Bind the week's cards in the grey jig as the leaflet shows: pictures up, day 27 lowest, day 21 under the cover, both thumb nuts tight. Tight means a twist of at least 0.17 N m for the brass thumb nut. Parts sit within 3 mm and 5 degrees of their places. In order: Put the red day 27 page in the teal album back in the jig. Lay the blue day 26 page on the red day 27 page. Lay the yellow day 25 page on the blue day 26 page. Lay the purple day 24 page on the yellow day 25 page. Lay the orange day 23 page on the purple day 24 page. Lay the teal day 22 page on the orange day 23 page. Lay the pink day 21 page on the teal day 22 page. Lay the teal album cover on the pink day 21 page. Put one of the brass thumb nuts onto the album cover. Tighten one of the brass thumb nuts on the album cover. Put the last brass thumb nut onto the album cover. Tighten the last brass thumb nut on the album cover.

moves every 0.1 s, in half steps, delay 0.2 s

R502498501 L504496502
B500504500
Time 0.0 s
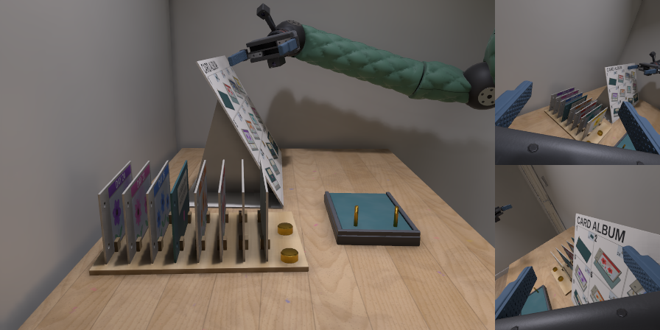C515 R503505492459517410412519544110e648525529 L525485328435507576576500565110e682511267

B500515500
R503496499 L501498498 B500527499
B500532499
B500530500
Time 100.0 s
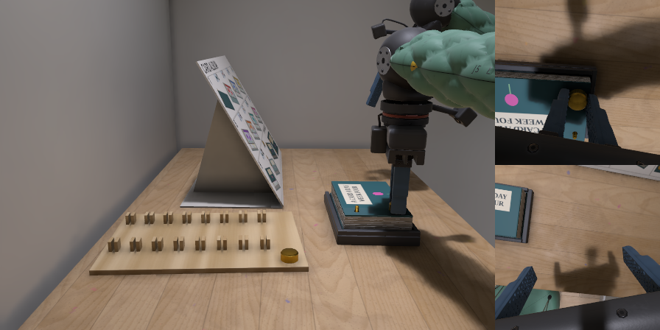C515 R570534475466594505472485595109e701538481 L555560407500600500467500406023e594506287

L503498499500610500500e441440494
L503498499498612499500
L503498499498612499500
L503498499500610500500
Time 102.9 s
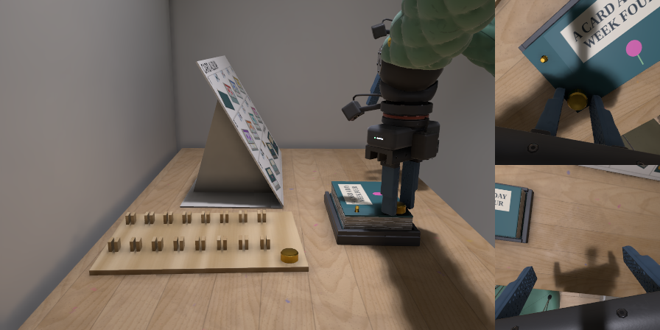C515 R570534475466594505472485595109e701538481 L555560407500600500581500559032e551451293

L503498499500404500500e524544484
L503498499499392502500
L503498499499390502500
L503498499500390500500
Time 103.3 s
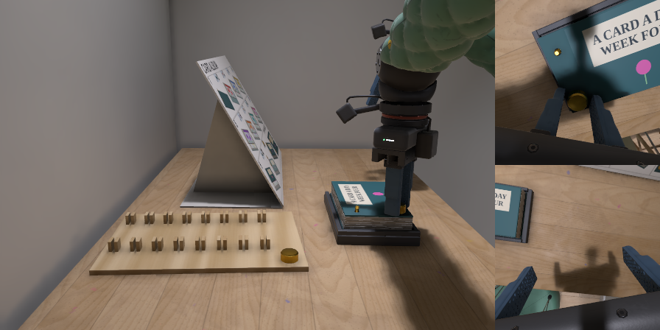C515 R570534475466594505472485595109e701538481 L555560407500600500552500585032e554457291

L501498498500392500500
L500498500499392502500
L502498501499388502500
L502498501499390502500e535550494
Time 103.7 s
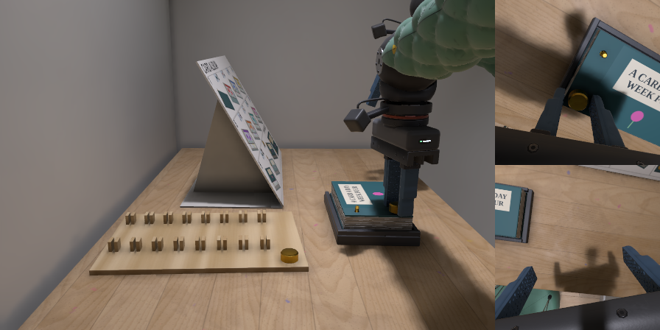C515 R570534475466594505472485595109e701538481 L555560407500600500472500596032e562468287

L503498499500392500500
L502498501500390500500
L503498499499390502500
L502498501499390502500
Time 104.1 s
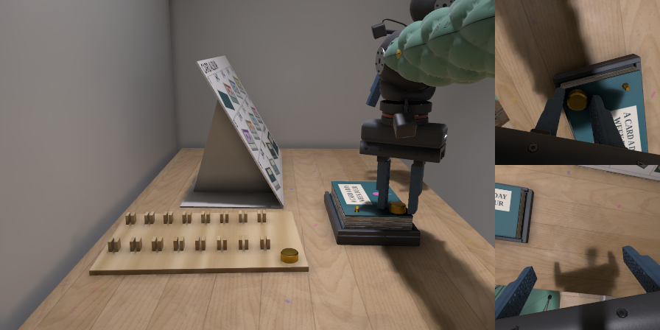C515 R570534475466594505472485595109e701538481 L555560407500600500410500544032e570480285

L502498501499402502500e538544503
L503498499500430500500
L500498500500454500500
L500498500499464502500
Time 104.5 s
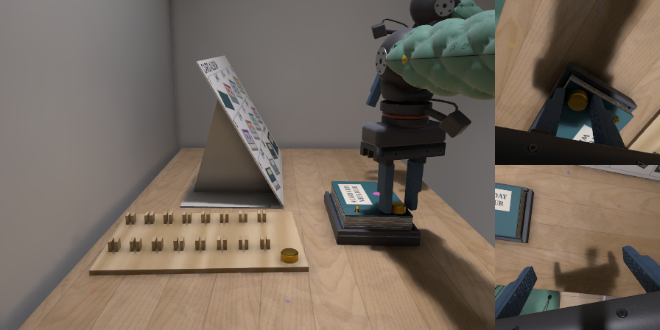C515 R570534475466594505472485595109e701538481 L555560407500600500406500466032e580492285

L502498501499464502500
L504498500500464500500
L503498499500452500500
L502498501500426500500
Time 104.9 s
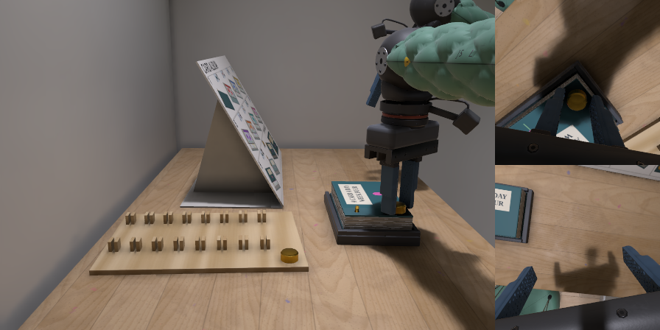C515 R570534475466594505472485595109e701538481 L555560407500600499421500438032e584496285

L502498501499402502500e546548515
L503498499499392502500
L503498499499390502500
L502498501499392502500e560554528
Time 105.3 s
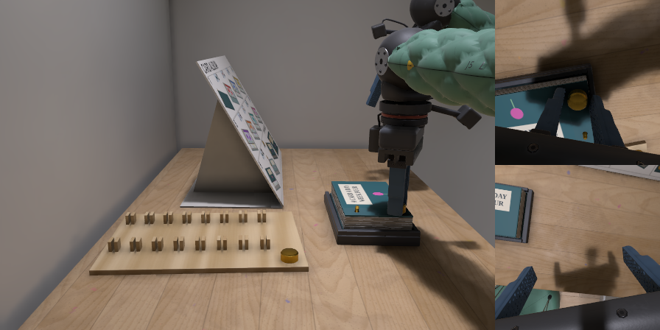C515 R570534475466594505472485595109e701538481 L555560407500600500464500407032e592504287

L502498501499392502500
L500498500499392502500
L502498501499392502500e567552542
L502498501499390502500
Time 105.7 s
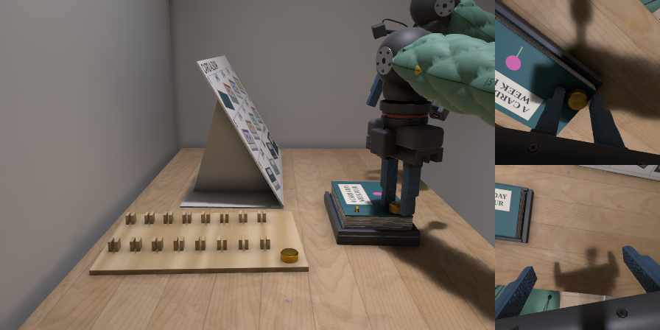C515 R570534475466594505472485595109e701538481 L555560407500600499545499411032e606516293

L503498499499406502500e559542545
L503498499499448502500
hold
hold
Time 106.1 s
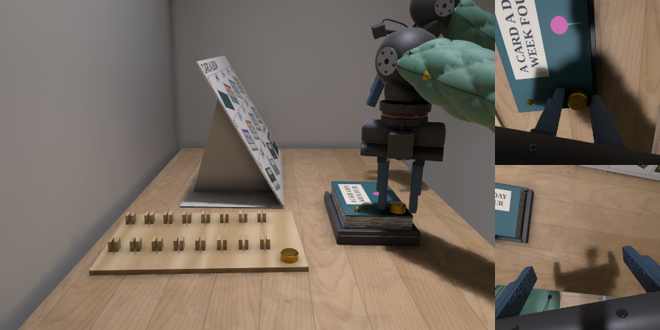C515 R570534475466594505472485595109e701538481 L555560407501600500595499469032e621527302

L501498498500502500467
L503498499
hold
hold
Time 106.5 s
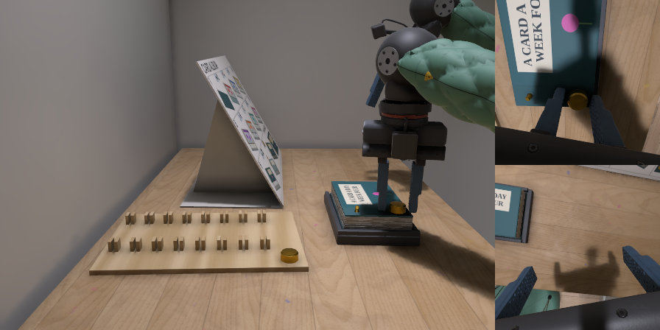C515 R570534475466594505472485595109e701538481 L555560407500600499597500474032e622528303

hold
hold
L503498499502516501500
L503498499502560501500
L503498499500596500500e430452456
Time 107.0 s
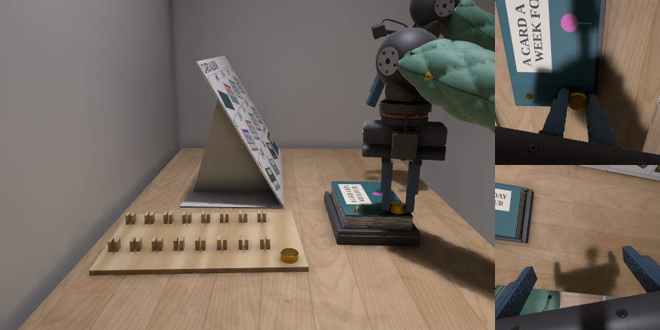C515 R570534475466594505472485595109e701538481 L555560407500600499597500474022e622528303

L501498498500608500500
L501498498500610500500
L501498498500612500500e424440465
L503498499500610500500
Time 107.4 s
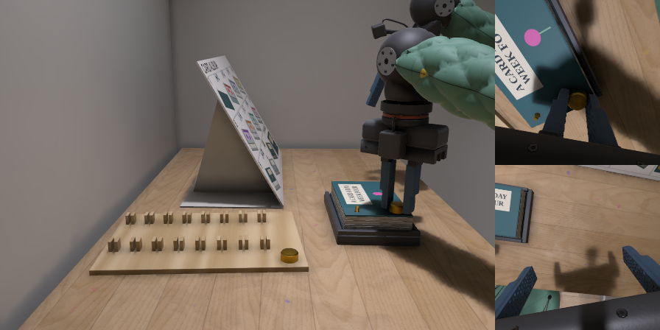C515 R570534475466594505472485595109e701538481 L555560407500600500565500424022e611520295

L503498499500612500500
L503498499500610500500
L503498499500612500500e433440484
L501498498500612500500
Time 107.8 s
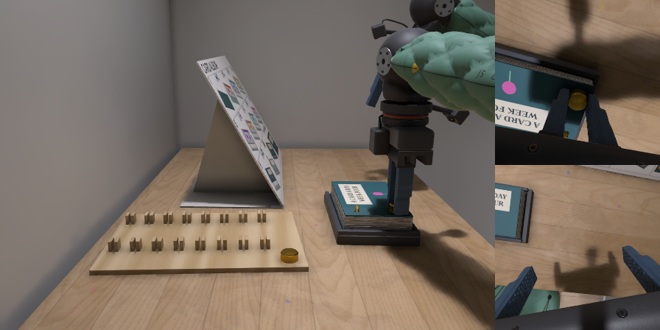C515 R570534475466594505472485595109e701538481 L555560407500600500488500401022e596507288

L501498498500610500500
L501498498500608500500
L503498499500608500500e448442499
L503498499500610500500
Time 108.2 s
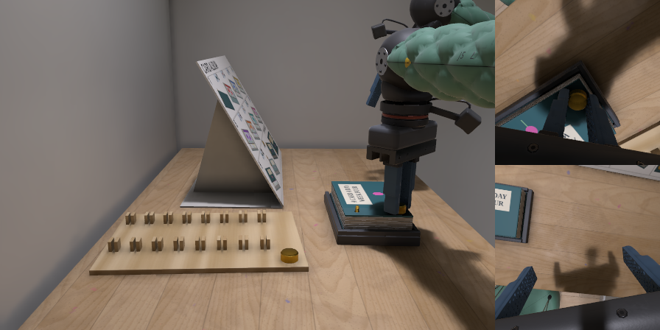C515 R570534475466594505472485595109e701538481 L555560407500600500418500443022e583495285

L501498498500610500500
L501498498500600500500
L501498498500568500500
L501498498500546500500
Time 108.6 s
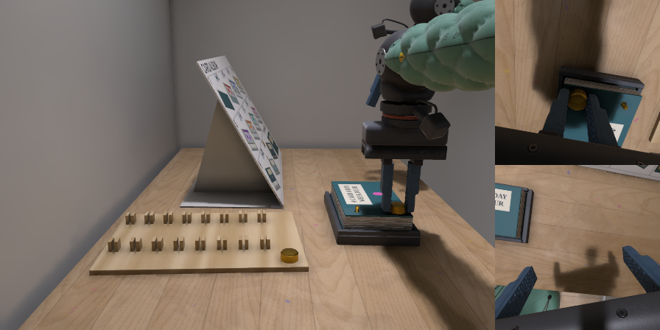C515 R570534475466594505472485595109e701538481 L555560407500600500402500522022e573483285

L501498498500538500500
L501498498500536500500e482478507
L501498498499536502500
L501498498499546502500
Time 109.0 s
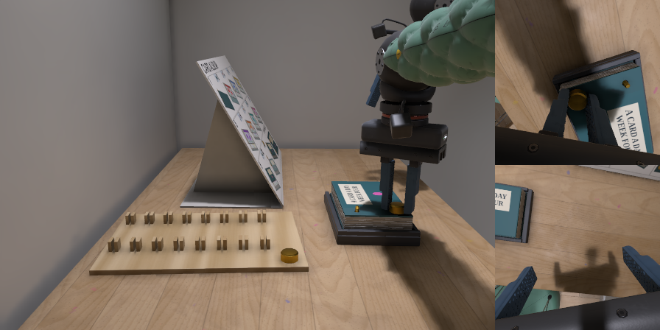C515 R570534475466594505472485595109e701538481 L555560407500600500420500560022e568477285

L503498499500576500500
L503498499500598500500
L503498499500610500500
L503498499500610500500e461444520
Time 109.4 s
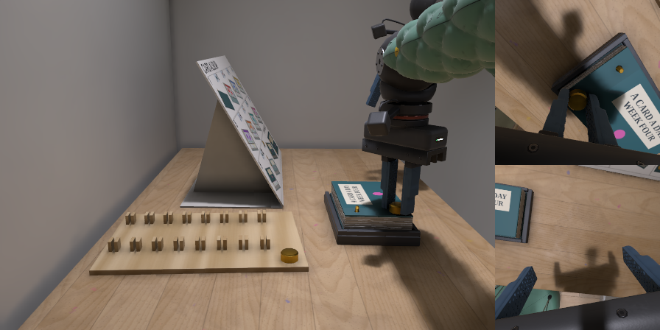C515 R570534475466594505472485595109e701538481 L555560407500600500450500587022e564471286

L501498498500608500500
L501500498500610500500
L503500499500610500500
L503500499500592500500
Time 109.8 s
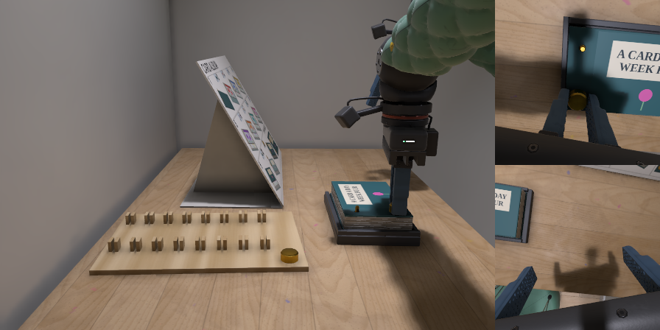C515 R570534475466594505472485595109e701538481 L555560407500600500530500595022e556459290

L501500498500552500500
hold
hold
L503498499500500500500
